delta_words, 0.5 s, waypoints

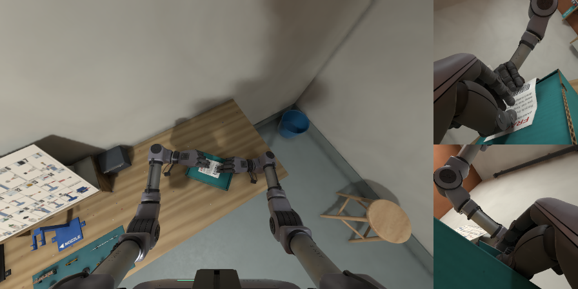R 14 753 155, -95 32 -3, -32 -94 -11, 0, tips 15 39 124, 21 55 125, 5 54 124, -12 43 55, -28 40 51. L -57 760 179, 70 71 -6, -70 71 7, 6, tips 16 -40 123, 22 -60 126, 5 -60 126, -11 -40 66, -27 -38 59. Base. Head 0 69. Camera 851, 0 93 36, 100 0 0

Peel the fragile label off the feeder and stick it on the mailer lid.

R right 0 tipaway 0 open 20t500486500i501507500m500508501r500498510l500498508 L right 1 down 2 near 1 tipaway 0 open 16t497517503i500499500m500500500r500500500l500500500 B500500500 E500500
